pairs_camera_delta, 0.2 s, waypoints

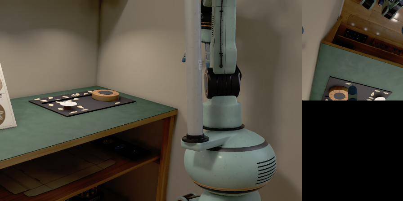R 230 -177 1674, -9 96 25, -74 11 -66, 142, tips 0 -82 147, 71 41 147, -71 41 147. Base. Camera 518, 9 -96 -25

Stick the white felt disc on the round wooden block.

position x=+0 y=+0 z=+0 | base forward=+12 left=-1 turn_left=+0.8
